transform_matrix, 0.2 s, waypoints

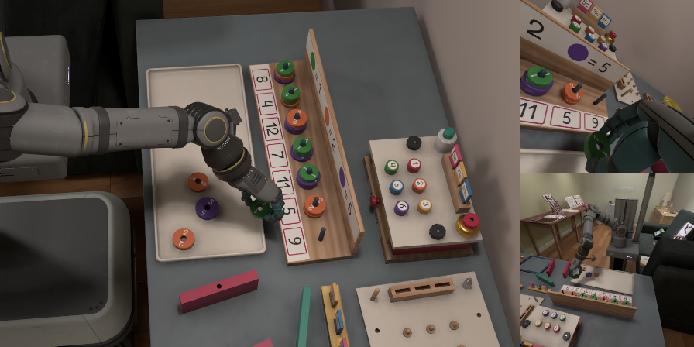R 516 -212 81, 0 1 -100, 82 -58 -1, 29, tips 12 18 104, 18 61 105, 4 59 105. Base. Camera 385 -813 1226, 10 50 -86, 99 -10 6
matrix: 0.575 0.818 -0.004 0.516 0.818 -0.575 0.005 -0.212 0.002 -0.007 -1.000 0.081; gripper: 0.029; thumb: 0.012 0.018 0.104; index: 0.018 0.061 0.105; middle: 0.004 0.059 0.105
base: 0.000 0.000 0.000

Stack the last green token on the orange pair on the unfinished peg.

matrix: 0.706 0.708 -0.001 0.614 0.708 -0.706 0.003 -0.192 0.002 -0.003 -1.000 0.078; gripper: 0.015; thumb: 0.013 0.029 0.102; index: 0.018 0.052 0.104; middle: 0.004 0.057 0.105
base: 0.001 0.001 0.000
